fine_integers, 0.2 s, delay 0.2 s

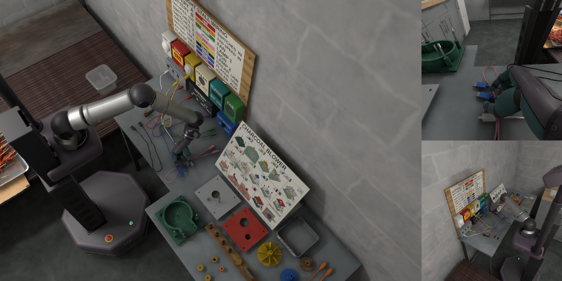R 422 -313 25, -19 -59 -79, -95 31 0, 14, tips 15 27 124, 15 67 126, 6 44 74, -10 40 66, -21 39 60. Base. Camera 27 -1000 1634, 32 39 -87, 79 -61 1
42151,-31281,2504,15061,-20666,5200,1356,1484,2687,12414,1503,6724,12571,585,4362,7445,-958,3996,6561,-2127,3873,5960,0,0,0

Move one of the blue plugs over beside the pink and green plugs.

41989,-31852,1635,15040,-20670,5226,1347,1431,2714,12428,1473,6718,12556,571,4380,7474,-961,3987,6558,-2074,3879,5910,2,0,0
